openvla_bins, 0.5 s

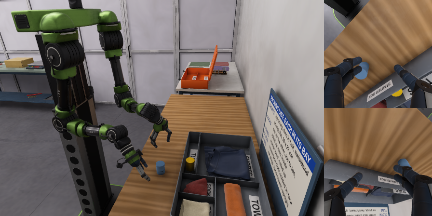R -80 309 1011, 47 73 50, -30 -40 87, 69, tips 0 -44 145, 12 42 147, -12 43 147. L -2 202 1240, 5 90 43, 86 -26 44, 72, tips 0 45 146, 12 -44 146, -12 -44 147. Base. Camera 849, -5 -90 -42

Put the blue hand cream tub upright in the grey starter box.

129 141 63 119 118 154 140 128 128 128 128 128 128 128 128 128 120 179 85 127 137 132 146 128 128 128 128 128 128 128 128 128 128 128 128
